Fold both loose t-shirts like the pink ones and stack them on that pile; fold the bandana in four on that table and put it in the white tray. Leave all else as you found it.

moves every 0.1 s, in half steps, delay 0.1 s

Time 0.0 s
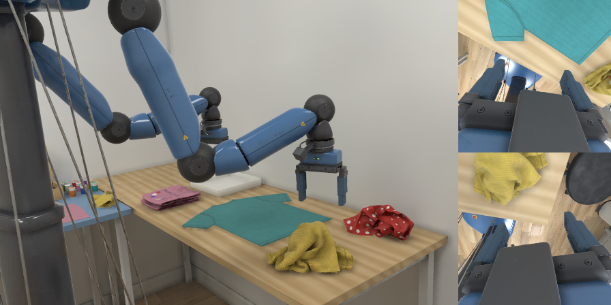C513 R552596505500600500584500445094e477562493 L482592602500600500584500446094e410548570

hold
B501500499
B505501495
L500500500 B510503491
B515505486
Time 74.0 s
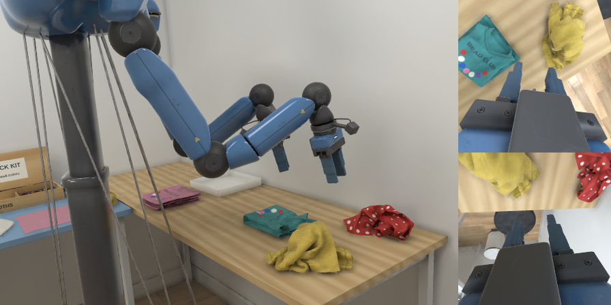C513 R567588528521598502564485575041e484566517 L537588563523597488480493402040e460569602

R470502516508528505500 L511502538505532501500
R471504517506528506504 L511506538505532501504
R472504519506526506500 L511506538504534502500
R471506517508526505500 L511506535504534502500
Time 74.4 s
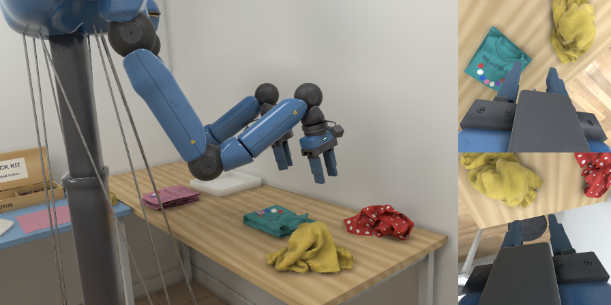C513 R561589532518598502579484559045e480568518 L539589572519597487457496410044e462569605

R471508517508526505500 L512506532505534501500
R472508519508526505500 L509508532505532501500
R473508521508526505500 L508510530505532501500
R473508521508526505504 L510512529505534501504
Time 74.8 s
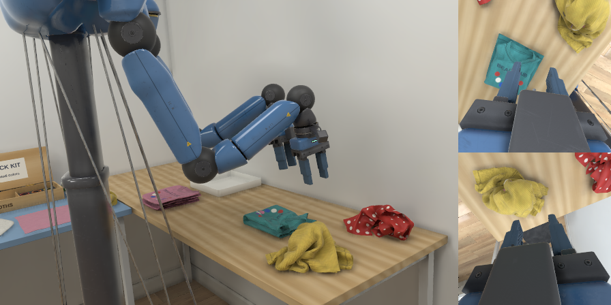C513 R554591536516599504590484541045e476569518 L541591579513598486435498424044e464568608

R476510521506526506500 L510512529505534501500
R477512523506526506505 L509512527505532501505
R477512523506526503500 L508514525505532501500
R477512523506526503500 L510514524505534501500
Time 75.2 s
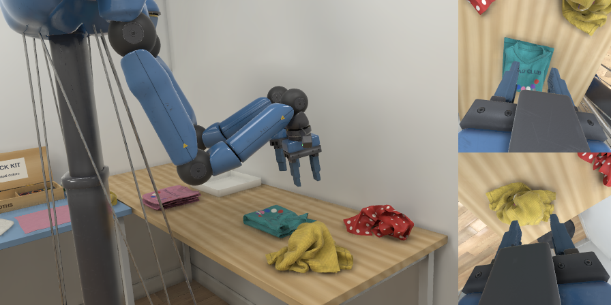C513 R549593541513599506597486521050e473571519 L544594585509599487418500443049e466567609

R477514523508526505500 L510516524505534501500
R477516523508526505503 L509518523505532501503
R478516525508526505500 L508518521505532501500
R478516525508526505500 L509518520505534501500
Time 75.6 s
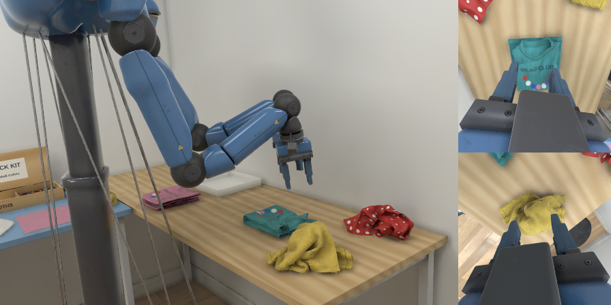C513 R544597546511599509599488500053e468572519 L546598590504599489406500466052e469566611

R478518525508526505500 L508520518505534501500
R479518527506526506500 L507520517505532501500
R479518527506526506500 L507520517505532501500
R479520527508526505504 L507522517505534501504
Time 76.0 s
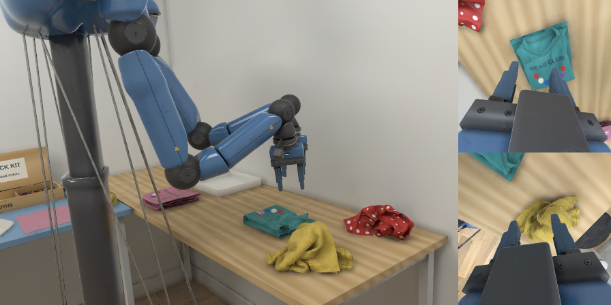C513 R539601552510599512598493480053e464573519 L548602594500600492400499491052e471565611

R480522526508526505500 L506524515504534502500
R479522527508526505505 L508524514504532502505
R480522528506526503500 L507524512505532501500
R481522527506526503500 L506524510505534501506
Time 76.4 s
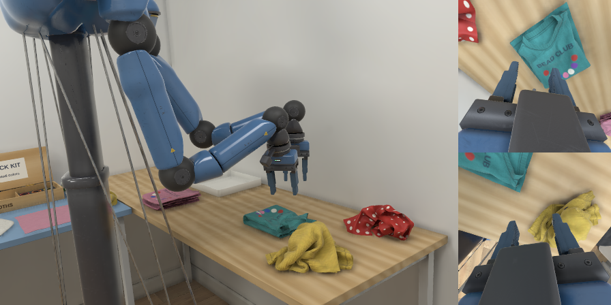C513 R534606558509598515592498460058e460574519 L549608598497600496401498517057e473564612

R480524526508526505500 L508524509504534500500
R480526528508526505500 L508526509504532500500
R481526530508526505500 L505528509505532501500
R482528529505526504503 L506530506504534502500
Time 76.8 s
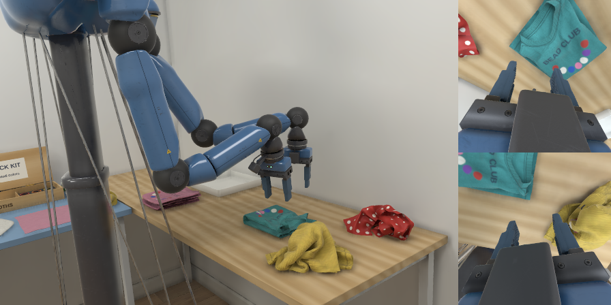C513 R530611564509598518581503442058e457575518 L551614600496600501409496541058e475563611

R486540531502522503500 L506538503503534501500
R494552536502520503500 L506548503503532501500
R501564541502520503500 L505560501501532502500
R506572545500520504500 L509566499501532502500
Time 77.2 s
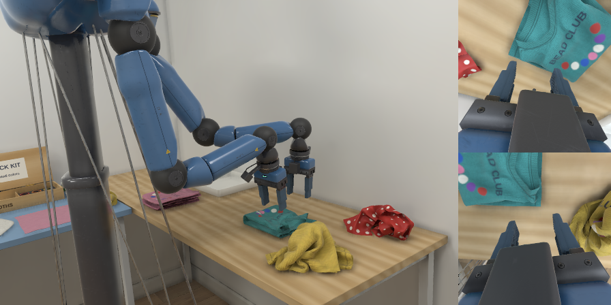C513 R528621572509598519570507429061e455575519 L552624601495600504423493563058e476562611

R507572543500518504500 L508562498503530501500
R508562537501514502500 L505554497503526501500
R505548527501510502500 L503542498500520500500
R504530519500508500500 L503528498500514500500
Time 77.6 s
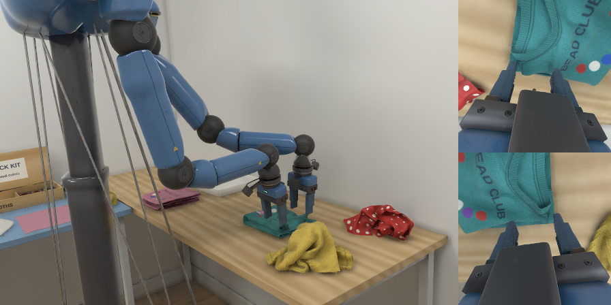C513 R529637581509598517560509421061e459574523 L554637600494600507438491578058e480560609

R501514509500504500500 L501514497
hold
R500500500
L498498501
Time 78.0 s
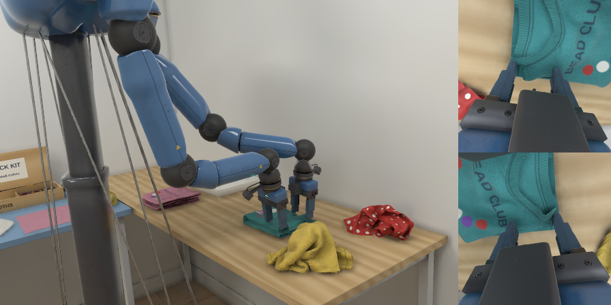C513 R530639582509598517558509419061e461573525 L554640600495600507442491581058e482558609

hold
hold
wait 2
R499498498
hold
